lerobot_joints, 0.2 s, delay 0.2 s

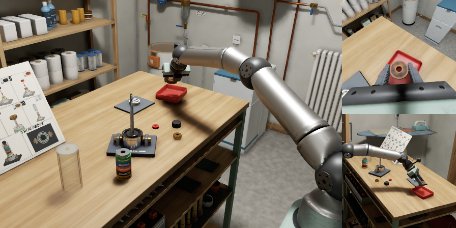R joints 33 64 25 41 -51 40 -138, 805 -401 90, 52 -47 -71, -68 -74 0, 44. Torso joints 463. Camera 14 778 651, 49 -74 -46, -82 -57 3
{"j1.pos": 32.7, "j2.pos": 64.1, "j3.pos": 24.7, "j4.pos": 40.9, "j5.pos": -51.1, "j6.pos": 40.4, "j7.pos": -138.2, "grip.pos": 40, "t1.pos": 463.4}

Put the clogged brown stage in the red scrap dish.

{"j1.pos": 32.7, "j2.pos": 67.3, "j3.pos": 24.7, "j4.pos": 37.5, "j5.pos": -51.0, "j6.pos": 39.6, "j7.pos": -139.6, "grip.pos": 31, "t1.pos": 463.5}
